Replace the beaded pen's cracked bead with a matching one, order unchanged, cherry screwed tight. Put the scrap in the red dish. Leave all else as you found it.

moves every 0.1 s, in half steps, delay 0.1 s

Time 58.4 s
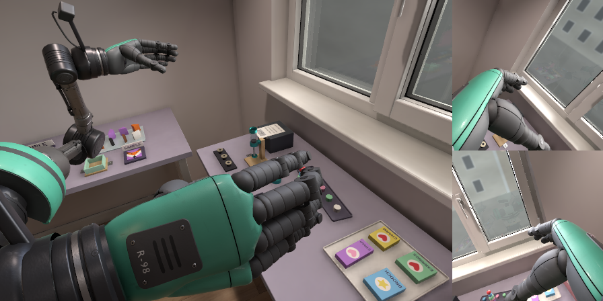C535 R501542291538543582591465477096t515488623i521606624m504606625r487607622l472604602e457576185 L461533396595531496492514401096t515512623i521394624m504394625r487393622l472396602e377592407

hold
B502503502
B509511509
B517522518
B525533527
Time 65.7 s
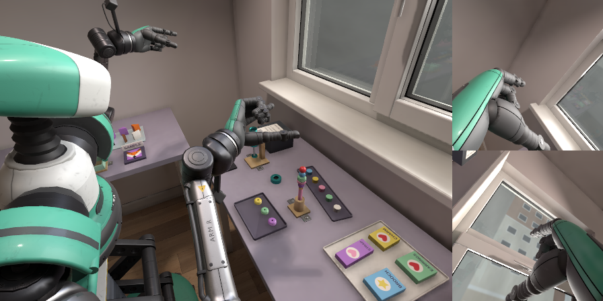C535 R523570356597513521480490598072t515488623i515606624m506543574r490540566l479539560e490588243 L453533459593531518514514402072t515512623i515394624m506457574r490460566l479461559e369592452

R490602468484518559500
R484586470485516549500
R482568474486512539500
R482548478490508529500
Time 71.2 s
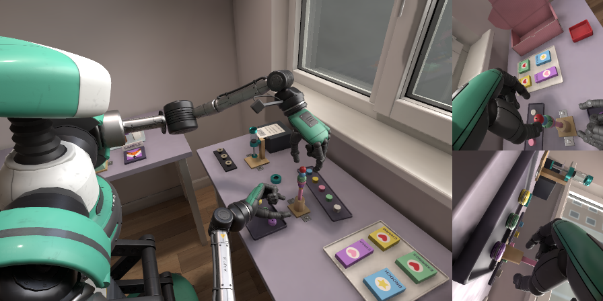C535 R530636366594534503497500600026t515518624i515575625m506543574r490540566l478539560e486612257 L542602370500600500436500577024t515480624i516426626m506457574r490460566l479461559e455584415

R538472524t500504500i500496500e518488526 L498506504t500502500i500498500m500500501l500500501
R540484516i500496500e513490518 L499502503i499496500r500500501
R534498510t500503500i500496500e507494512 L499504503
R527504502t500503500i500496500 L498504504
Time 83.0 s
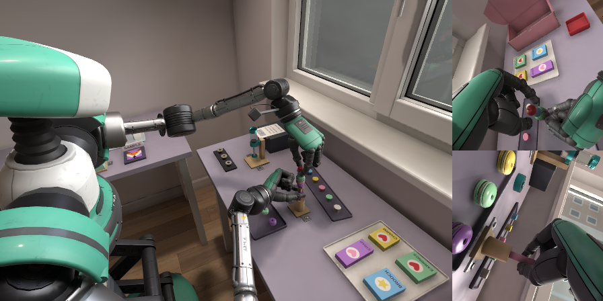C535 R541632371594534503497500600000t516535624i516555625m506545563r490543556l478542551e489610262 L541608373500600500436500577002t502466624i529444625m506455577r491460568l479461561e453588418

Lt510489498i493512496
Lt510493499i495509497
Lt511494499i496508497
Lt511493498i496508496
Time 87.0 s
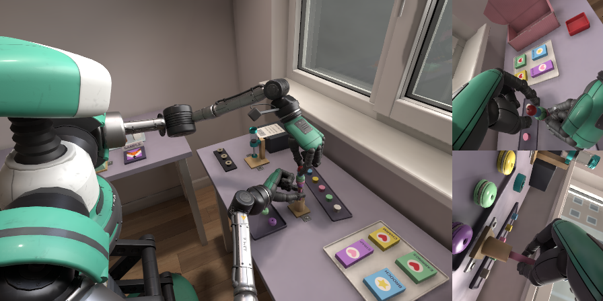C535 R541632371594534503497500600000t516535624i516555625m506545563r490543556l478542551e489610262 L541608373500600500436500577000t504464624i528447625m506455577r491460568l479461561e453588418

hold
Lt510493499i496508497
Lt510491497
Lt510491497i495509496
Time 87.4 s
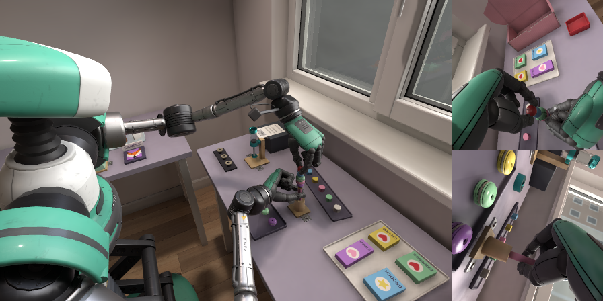C535 R541632371594534503497500600000t516535624i516555625m506545563r490543556l478542551e489610262 L541608373500600500436500577001t506466625i525445625m506455577r491460568l479461561e453588418

Lt510490496
Lt510489496i496511495
Li497511495
Lt508487496
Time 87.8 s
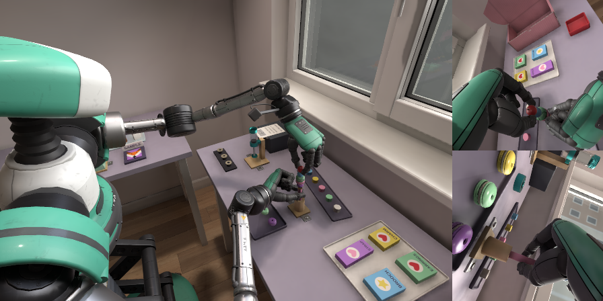C535 R541632371594534503497500600000t516535624i516555625m506545563r490543556l478542551e489610262 L541608373500600500436500577005t512469624i519442626m506455577r491460568l479461561e453588417

Lt503500500i498499500
Lt501502500i499497500
Rt501517494 Lt500505500i499496500
Lt499504499i501497499
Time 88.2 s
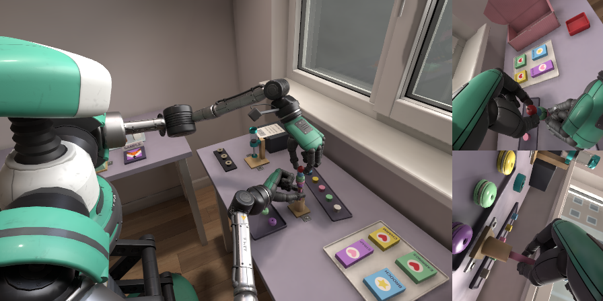C535 R541632371594534503497500600000t516535624i516555625m506545563r490543556l478542551e489610262 L541608373500600500436500577009t516471625i515439626m506455577r491460568l479461561e453588418

Lt494501500i506499500
Lt488497500i510502500
Lt487494500i512506500
Lt492493500i508507500
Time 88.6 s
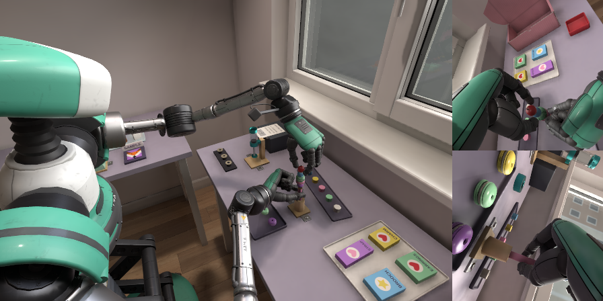C535 R541632371594534503497500600000t515535624i516555625m506545563r490543556l478542551e489610262 L541608373500600500436500577011t510473625i521438625m506455577r491460568l479461561e453588418

Lt500491500i501508499
Lt507489499i494511497
Lt510488498i493512496
Lt510493499i495508497
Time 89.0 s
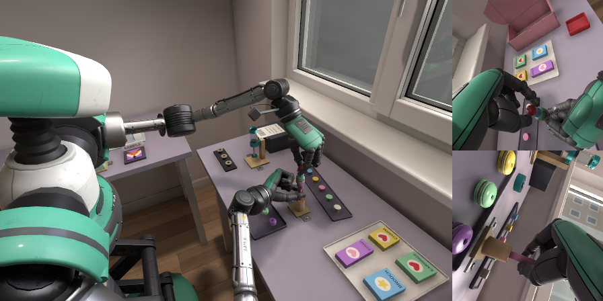C535 R541632371594534503497500600000t515535624i516555625m506545563r490543556l478542551e489610262 L541608373500600500436500577000t504464624i526447625m506455577r491460568l479461561e453588418

Lt510494499
Lt510493499
hold
Li497509496
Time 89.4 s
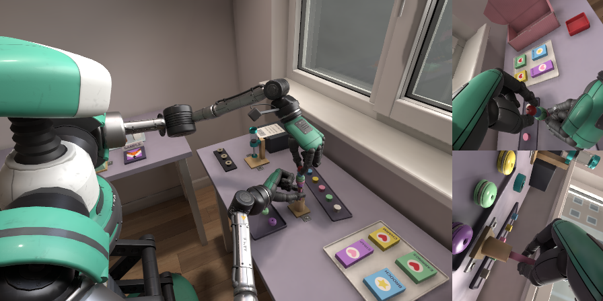C535 R541632371594534503497500600000t515535624i516555625m506545563r490543556l478542551e489610262 L541608373500600500436500577001t507466625i525445626m506455577r491460568l479461561e453588418

Lt508491498
Lt508491497i496509496
hold
Lt507490497
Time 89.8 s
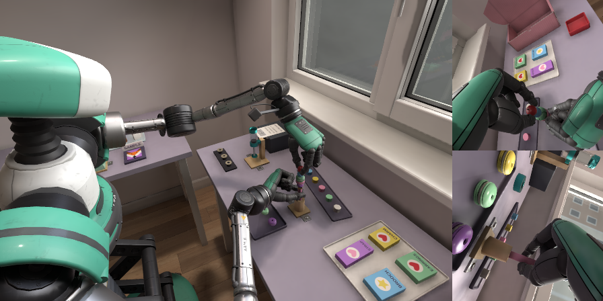C535 R541632371594534503497500600000t515535624i516555625m506545563r490543556l478542551e489610262 L541608373500600500436500577002t509467625i523444625m506455577r491460568l479461561e453588418

Lt503489497i499509496
Lt498496498i501502498
Lt495502499i503497499
Lt496503499i502496500
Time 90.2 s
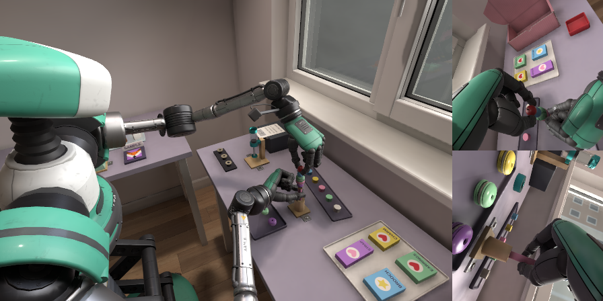C535 R541632371594534503497500600000t515535624i516555625m506545563r490543556l478542551e489610262 L541608373500600500436500577004t508468624i523443625m506455577r491460568l479461561e453588418

Lt500504500i499496500
Lt505504500i495496500
Lt508503500i493497500
Lt499500500i501500500
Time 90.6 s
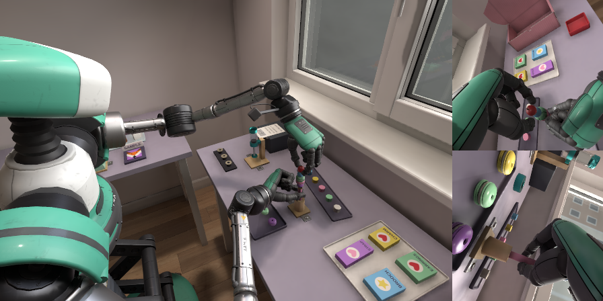C535 R541632371594534503497500600000t515535624i516555625m506545563r490543556l478542551e489610262 L541608373500600500436500577011t509473624i521438625m506455577r491460568l479461561e453588418

Lt500499500i499499500m500500499
Lt503499501i497497501m500501497r499500498l500500499
Ll500500498
Lt504499500
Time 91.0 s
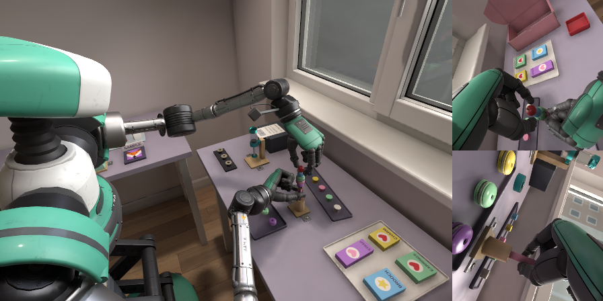C535 R541632371594534503497500600000t515535624i516555625m506545563r490543556l478542551e489610262 L541608373500600500436500577012t512472625i518436625m506456575r490460567l479461561e453588418

Rt503517494 L497496502
L497494502i499500500
hold
hold
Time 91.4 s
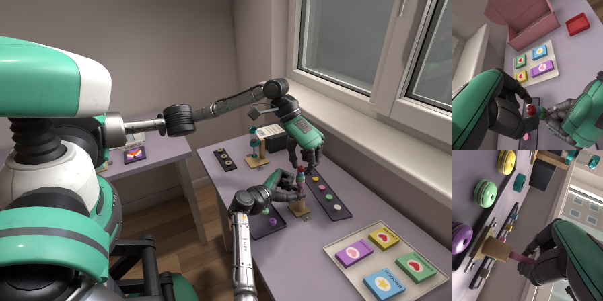C535 R541632371594534503497500600000t516535624i516555625m506545563r490543556l478542551e489610262 L540608373500600500436500577011t515471624i516434626m506456574r490460567l479460560e453588418

hold
Lt500497500i500505500
L498498501t500496500i500506500
Lt500496500i500507499
Lt500496500i500505500
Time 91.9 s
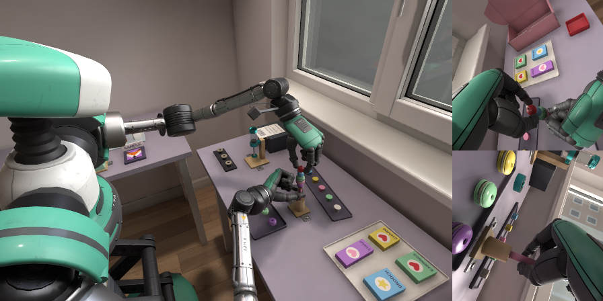C535 R541632371594534503497500600000t516535624i516555625m506545563r490543556l478542551e489610262 L540607373500600500436500577007t515469624i515438626m506456574r490460566l479460560e453588418

Lt501496499i501506498r500500499
Lt501490497i502513496m500500497r500500497l500500498
Lt501484495i503518493
Lt501484494i503518493m500500497r500500497l501500497
Lt502483494i504519493m500500497r500500497
Lm500500497r500500497l501499498
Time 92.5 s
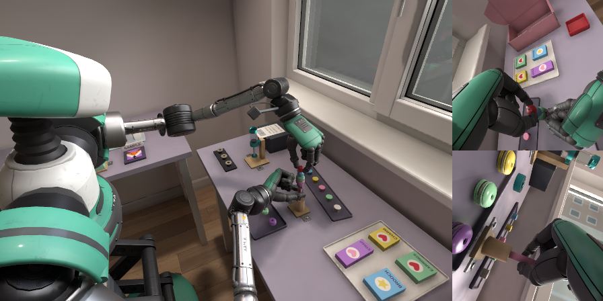C535 R541632371594534503497500600000t516535624i516555625m506545563r490543556l478542551e489610262 L540607373500600500436500577004t515467624i516440626m506456571r490460563l479460557e453588418

Lm500500497r500500497l500500498
Lm500500497r500500497l500500498
hold
Lt505484495i500518493m500500497r500499497l500499498
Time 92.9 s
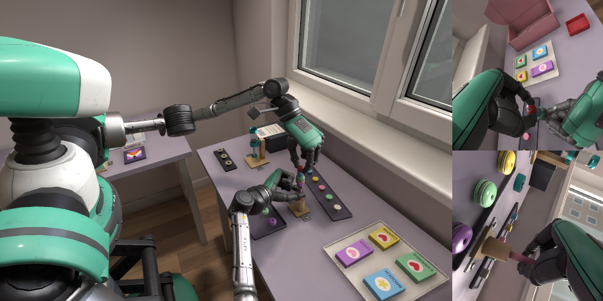C535 R541632371594534503497500600000t516535624i516555625m506545563r490543556l478542551e489610262 L540607373500600500436500577003t513467624i519441626m506456567r490461560l479460554e453588418

hold
Lt502491497i500509497m500500501r500500501l500500501
Lt499502500i502498500m500500504r500501503l500501503
Lt497504500i503496500r500501504
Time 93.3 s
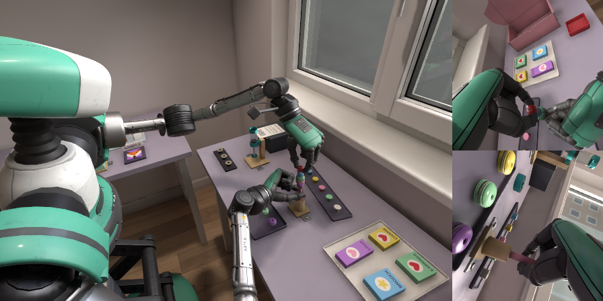C535 R541632371594534503497500600000t516535624i516555625m506545563r490543556l478542551e489610262 L540607373500600500436500577004t514467624i517440626m506456565r490460558l478459553e453588418

Lt495503500i505498500m500500504r500501503l501501503
Lt491499500i508502500r500500503
Lt490494500i509505500m500500502l501500502
Lt492493500i508506500m500500502r500500502
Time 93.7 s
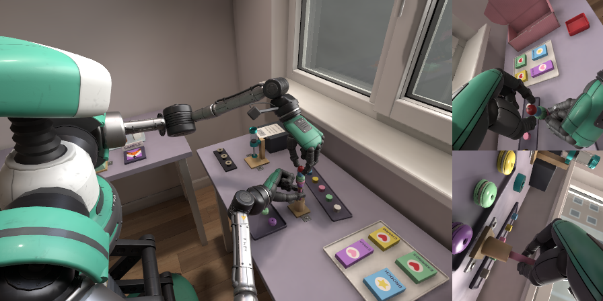C535 R541632371594534503497500600000t516535624i516555625m506545563r490543556l478542551e489610262 L540607373500600500436500577007t507469624i525439626m506456571r490461563l479461557e453588418

Lt499492499i502507499l500500501
Lt506491499i496510498r500500501l500500501
Lt511489498i492512496m500500501r500500501
Lt511494500i494508498l500500501
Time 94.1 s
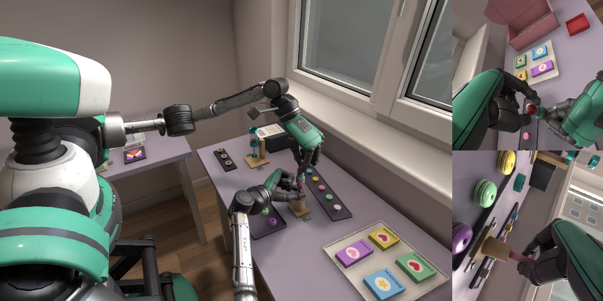C535 R541632371594534503497500600000t516535624i516555625m506545563r490543556l478542551e489610262 L540607373500600500436500577000t504461624i528447625m506456572r490461565l479461558e453588418

Lr500500501
Lt511494499i495508497
Lt511493498i495508496
Lt511492496i494509495m500499501
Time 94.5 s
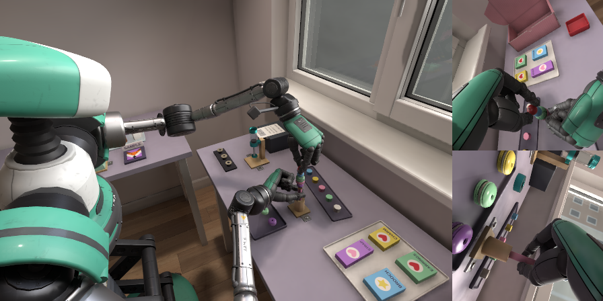C535 R541632371594534503497500600000t516535624i516555625m506545563r490543556l478542551e489610262 L540607373500600500436500577000t506463625i526445626m506456573r490461566l479461559e453588418

Lt511490496i494510495
Lt511489495i495511495
Li496512495
Lt508486495r500500501
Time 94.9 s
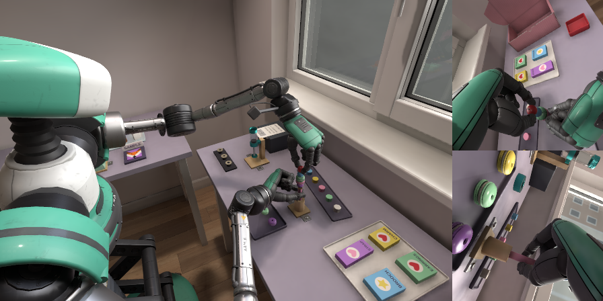C535 R541632371594534503497500600000t516535624i516555625m506545563r490543556l478542551e489610262 L540607373500600500436500577004t514467624i519441626m506455574r490461566l479461559e453588418

Lt503500500i498500500
Lt501503500i499497500
Lt501504500i500496500
L498500501t498503500i502497500
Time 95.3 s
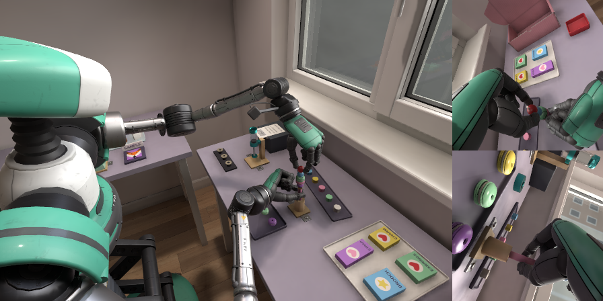C535 R541632371594534503497500600000t516535624i516555625m506545563r490543556l478542551e489610262 L540607373500600500436500577008t517469624i515438626m506455574r490461567l479461559e453588418

Lt492501500i508500500l500500501
Lt486496500i513504500
Lt486492500i513508500
Lt492491499i506508499
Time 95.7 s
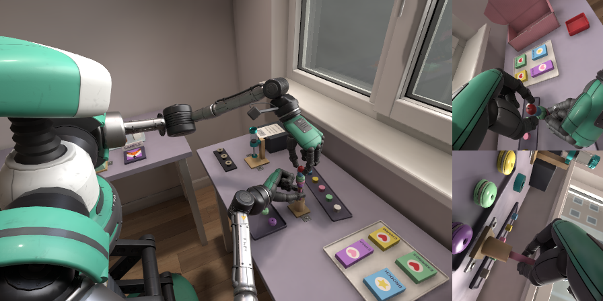C535 R541632371594534503497500600000t516535624i516555625m506545563r490543556l478542551e489610262 L540607373500600500436500577009t510470624i523437626m506455574r490461567l478461560e453588418

Lt502490499i499510498
Lt509489499i493511497
Lt511490498i493511496
Lt511495499i495508497
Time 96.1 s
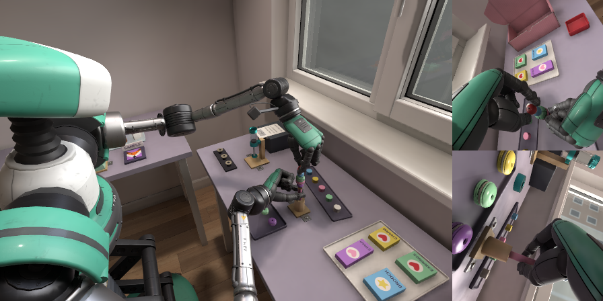C535 R541632371594534503497500600000t516535624i516555625m506545563r490543556l478542551e489610262 L540607373500600500436500577000t504461624i528447626m506455574r490461567l478461560e453588418

Li495508497
Lt511494498
Lt511492497i494508496
Lt512491496i494509495
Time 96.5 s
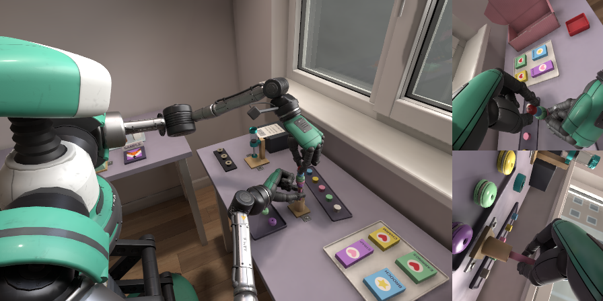C535 R541632371594534503497500600000t516535624i516555625m506545563r490543556l478542551e489610262 L540607373500600500436500577000t507464624i526445626m506455574r490461567l478461560e453588418

Lt512489496i494510495
Li495512495
Lt509487496
Li499514496
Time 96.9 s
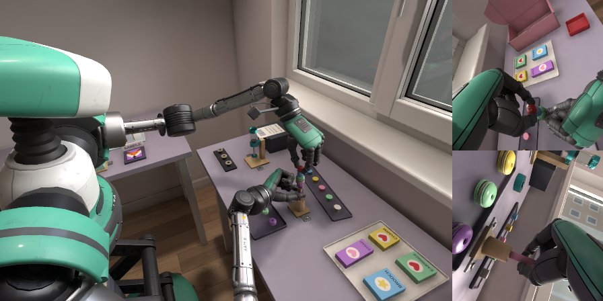C535 R541632371594534503497500600000t516535624i516555625m506545563r490543556l478542551e489610262 L540607373500600500436500577004t515467624i517440626m506455574r490461567l478461560e453588418

Lt502502500i499499500
Lt500505500i499496500
Lt498505499i500497499
Lt493502499i505499499
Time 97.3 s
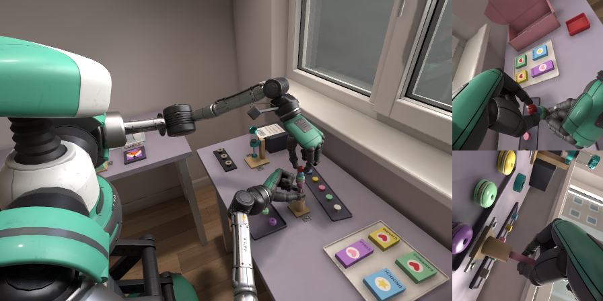C535 R541632371594534503497500600000t516535624i516555625m506545563r490543556l478542551e489610262 L540607373500600500436500577009t518470624i515437626m506455574r490461567l478461560e453588418

Lt488498500i512502500
Lt486493500i514506500
Lt490491500i510508500
Lt498491500i502509499
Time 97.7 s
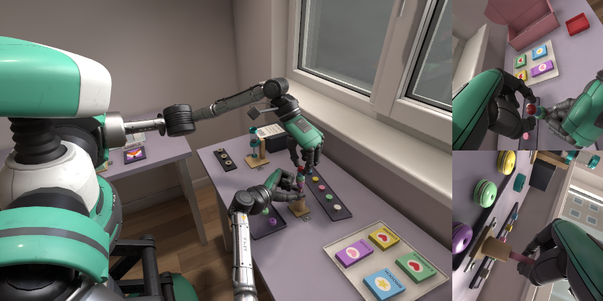C535 R541632371594534503497500600000t516535624i516555625m506545563r490543556l478542551e489610262 L540607373500600500436500577005t504467624i529440626m506455574r490461567l478461560e453588418

Lt506490499i495511498
Lt510489498i492512496
Lt511494499i494508497
hold
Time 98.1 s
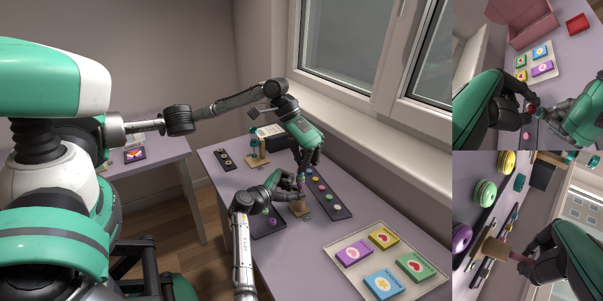C535 R541632371594534503497500600000t516535624i516555625m506545563r490543556l478542551e489610262 L540607373500600500436500577000t504461624i527447626m506455574r490461567l478461560e453588418

Lt511494499i495507497
Lt511492498
Lt512491497i494509496
Lt512490496i495510495
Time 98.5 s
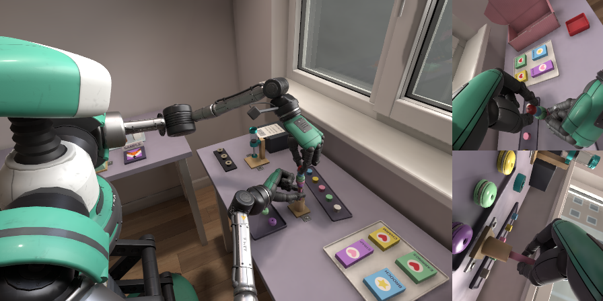C535 R541632371594534503497500600000t516535624i516555625m506545563r490543556l478542551e489610262 L540607373500600500436500577000t508465625i524443627m506455574r490461567l478461560e453588418

Lt511489495i495512495
Lt509487495i496513495
Lt507486495
Lt502500500i498500500
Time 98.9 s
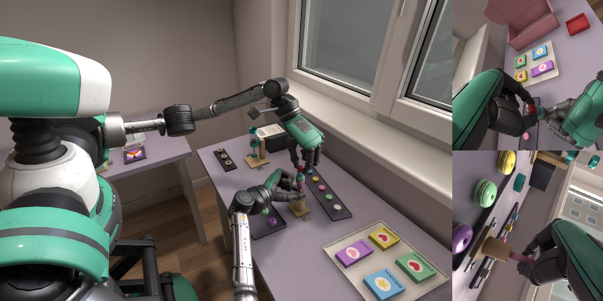C535 R541632371594534503497500600000t516535624i516555625m506545563r490543556l478542551e489610262 L540607373500600500436500577005t515467624i518440626m506455574r490461567l478461560e453588418

Lt501503500i500497500
Lt500505500i500496500
Lt496503499i503498499
Lt490500499i509501499
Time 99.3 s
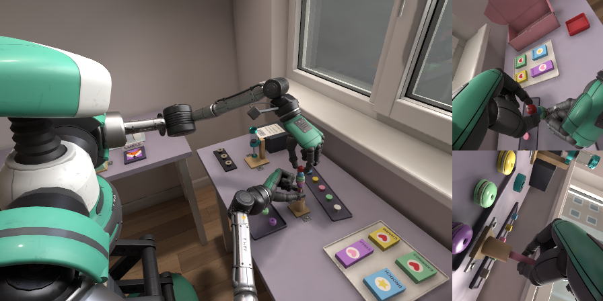C535 R541632371594534503497500600000t516535624i516555625m506545563r490543556l478542551e489610262 L540607373500600500436500577009t518470624i515437626m506455574r490461567l478461560e453588418

Lt486495500i513505500
Lt487492500i512507500
Lt494491500i505508500
Lt503490499i497510498
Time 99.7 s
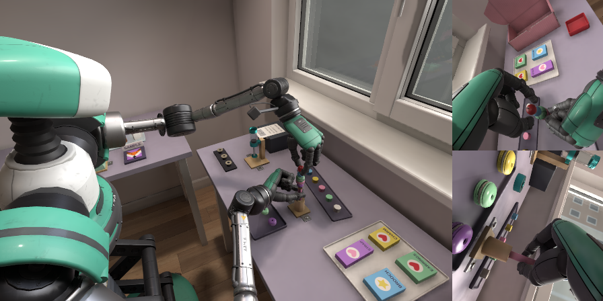C535 R541632371594534503497500600000t516535624i516555625m506545563r490543556l478542551e489610262 L540607373500600500436500577002t502466624i530442626m506455574r490461567l478461560e453588418

Lt510489499i493512497
Lt512494499i494509497
Li495508497
Lt511494499
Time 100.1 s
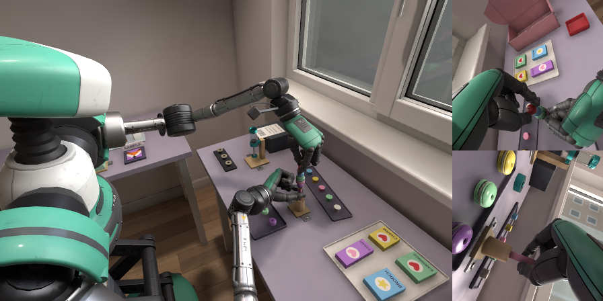C535 R541632371594534503497500600000t516535624i516555625m506545563r490543556l478542551e489610262 L540607373500600500436500577000t505461624i527446626m506455574r490461567l478461560e453588418

Lt511492498i495508496
Lt511491497i494509495
Lt511491496i493510495
Lt511489495i494511495
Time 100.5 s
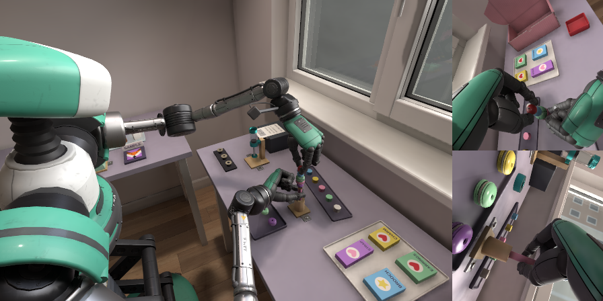C535 R541632371594534503497500600000t516535624i516555625m506545563r490543556l478542551e489610262 L540607373500600500436500577000t508464624i525443626m506455574r490461567l478461560e453588418

Lt510488495i496513495
hold
Lt503500500i497501500
Lt502502500i498498500
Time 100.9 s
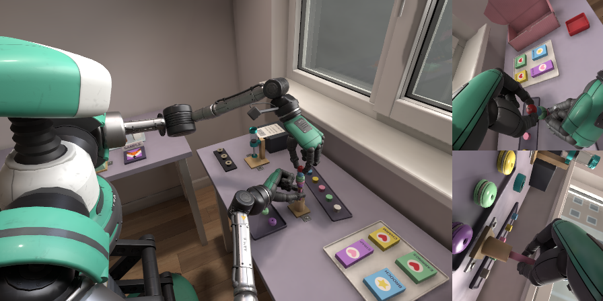C535 R541632371594534503497500600000t516535624i516555625m506545563r490543556l478542551e489610262 L540607373500600500436500577005t516467624i517440626m506455574r490461567l478461560e453588418

Lt501504500i499496500
Lt499503499i501497499
Lt493501500i507499500
Lt487497500i512503500
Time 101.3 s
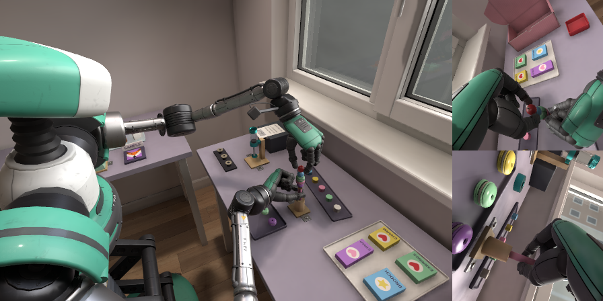C535 R541632371594534503497500600000t516535624i516555625m506545563r490543556l478542551e489610262 L540607373500600500436500577010t517471624i516436626m506455574r490461567l478461560e453588418

Lt486493500i514507500
Lt491492500i508508500
Lt500491500i500509499
Lt508489499i494511497
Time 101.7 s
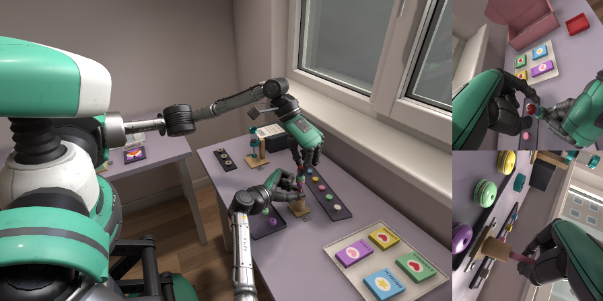C535 R541632371594534503497500600000t516535624i516555625m506545563r490543556l478542551e489610262 L540607373500600500436500577002t502465624i530442626m506455574r490461567l478461560e453588418

Lt511489498i493512496
Lt511494499i495508497
Li495508497
Lt511494498i494508496
